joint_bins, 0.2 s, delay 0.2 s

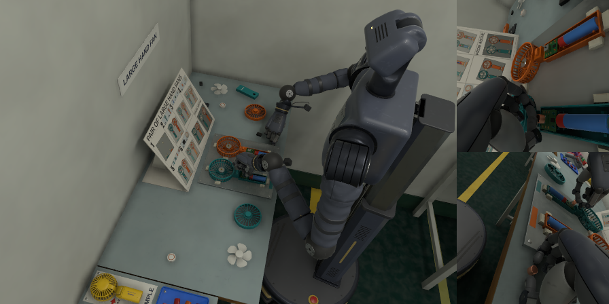R joints 4 54 -36 108 83 -57 -69, 332 -202 -2, 0 6 -100, 0 100 6, 11, tips 18 28 106, 18 65 107, 6 43 74, -10 40 66, -21 39 59. L joints -8 13 -35 122 -7 -65 -12, 394 57 37, 28 21 -94, -70 71 -5, 0, tips 18 -41 105, 21 -51 106, 7 -43 72, -10 -40 64, -21 -39 58. Torso joints 750. Base. Camera 159 881 1169, 22 -61 -76, -91 -40 6

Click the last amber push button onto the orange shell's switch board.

128 128 128 128 128 128 128 10 128 129 128 129 127 128 128 128 128 128 128 128 128 128 128 129 128 128 130 128 126 128 1 128 128 128 128 128 128 128 128 127 128 128 127 128 128 127 128 128 128 128
